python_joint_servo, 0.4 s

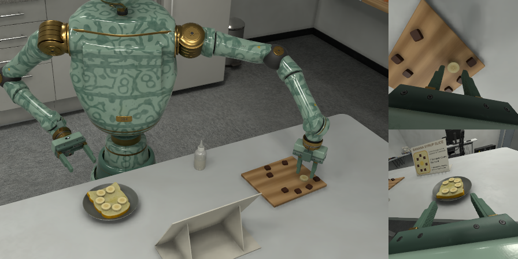R joints -25 43 -27 130 140 13 51, 328 -142 84, 78 55 -31, 58 -82 1, 80. L joints 60 84 -86 66 120 -67 -36, 342 664 47, 1 0 -100, 54 84 0, 41. Torso joints 312. Base. Camera 1758 69 1176, -83 10 -55, 9 99 6
right.servo_j([-0.435, 0.759, -0.472, 2.263, 2.446, 0.235, 0.886])
right.gripper.move(0.080)
left.servo_j([1.052, 1.464, -1.502, 1.152, 2.099, -1.178, -0.627])
left.gripper.move(0.041)
torso.move(0.312)
base.move(0.000, 0.000, 0.000)

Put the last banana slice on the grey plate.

left.servo_j([1.011, 1.421, -1.512, 1.097, 2.111, -1.123, -0.672])
